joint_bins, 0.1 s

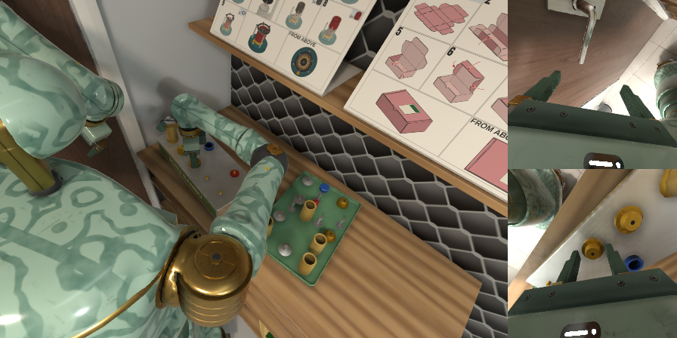R joints 86 6 -84 82 115 -115 -6, 484 26 105, -1 0 -100, 87 49 -1, 47. L joints 159 20 -131 138 155 -108 103, 310 251 283, 2 67 -74, -25 -72 -65, 110. Torso joints 292. Base. Camera -32 -308 772, 63 15 -76, 32 -94 8

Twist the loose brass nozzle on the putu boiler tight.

122 126 136 127 126 118 89 109 128 128 128 128 128 128 128 255 128 128 128 128
